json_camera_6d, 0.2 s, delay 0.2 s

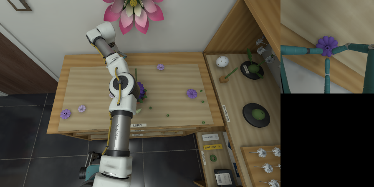R -180 -200 939, -2 41 91, -99 13 -8, 27, tips 0 -20 167, 17 10 167, -17 10 168. Base. Camera 1587, 2 -40 -91
{"arm": {"position": [-0.180, -0.200, 0.939], "rotation": [0.152, 0.902, -0.405, -0.988, 0.130, -0.081], "gripper": 0.027, "thumb": [0.000, -0.020, 0.167], "index": [0.017, 0.010, 0.167], "middle": [-0.017, 0.010, 0.168]}, "base": [0.000, 0.000, 0.000]}

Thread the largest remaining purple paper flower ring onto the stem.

{"arm": {"position": [-0.180, -0.199, 0.943], "rotation": [0.152, 0.903, -0.402, -0.988, 0.131, -0.079], "gripper": 0.027, "thumb": [0.000, -0.019, 0.167], "index": [0.018, 0.010, 0.167], "middle": [-0.018, 0.010, 0.167]}, "base": [0.000, 0.000, 0.000]}
